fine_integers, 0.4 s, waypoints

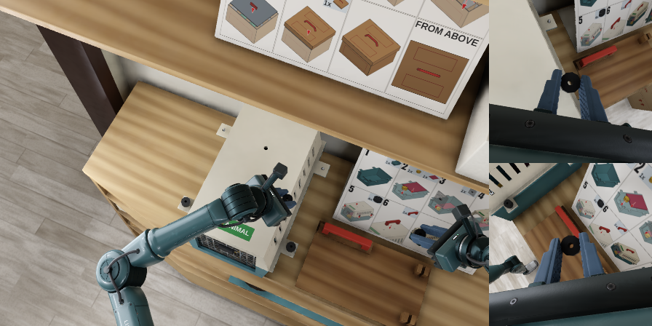R 608 -130 1189, 26 56 -79, 90 -44 -1, 24. L 579 181 1163, 50 -37 -78, -59 -81 0, 24. Base. Camera 177 119 2248, 38 16 -91, 39 -92 0
60774,-13011,118907,-22740,-14154,-7695,2357,57864,18106,116331,26500,-8711,9219,2384,0,0,0

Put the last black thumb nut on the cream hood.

60835,-12907,118876,-22752,-14160,-7674,1570,57944,18220,116248,26505,-8673,9217,1565,1332,3050,-30
